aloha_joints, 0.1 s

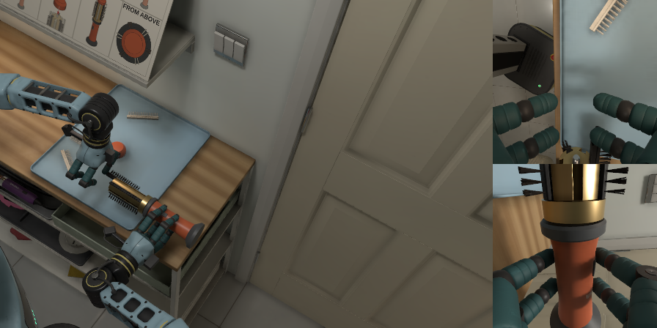R joints 79 16 -117 118 -24 -86 114, 468 75 88, 92 39 -4, 7 -5 100, 34, tips 18 -25 130, 19 25 130, -19 24 130, -19 -24 131. L joints 78 71 -72 122 -80 103 81, 361 266 87, -19 -4 -98, 85 48 -19, 29, tips 19 23 110, 19 -22 109, -19 -22 109, -19 22 109. Torso joints 590. Base. Camera 178 -460 1213, 40 42 -81, 84 -53 13
[1.359, 1.236, -1.250, 2.122, -1.393, 1.797, 1.417, 0.26, 0.019, 0.023, 0.110, 0.019, -0.022, 0.109, -0.019, -0.022, 0.109, -0.019, 0.022, 0.109, 1.379, 0.271, -2.043, 2.065, -0.417, -1.507, 1.993, 0.30, 0.018, -0.025, 0.130, 0.019, 0.025, 0.130, -0.019, 0.024, 0.130, -0.019, -0.024, 0.131, 0.590, 0.000, 0.000, 0.000]

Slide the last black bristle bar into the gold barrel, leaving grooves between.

[1.367, 1.151, -1.262, 2.087, -1.406, 1.793, 1.466, 0.26, 0.019, 0.022, 0.110, 0.019, -0.022, 0.109, -0.019, -0.022, 0.108, -0.019, 0.022, 0.109, 1.381, 0.271, -2.041, 2.067, -0.415, -1.507, 1.990, 0.17, 0.018, 0.006, 0.115, 0.020, -0.021, 0.101, -0.018, -0.021, 0.101, -0.018, 0.021, 0.101, 0.590, 0.000, 0.000, 0.000]
